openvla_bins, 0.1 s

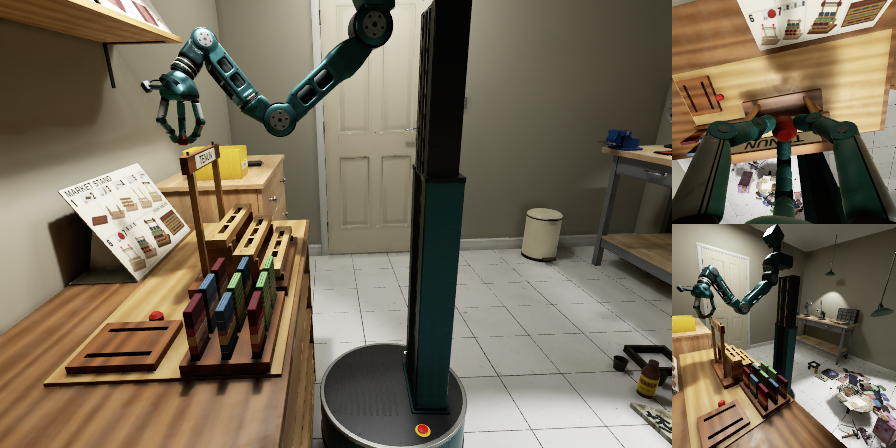R -402 -227 983, -7 95 32, 63 -21 75, 24, tips 0 -20 151, 18 11 151, -18 10 152. Base. Camera 472, -3 -95 -32

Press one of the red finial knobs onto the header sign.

134 129 109 129 122 123 17 128 128 128 128 128 128 128 128 128 128 128 128
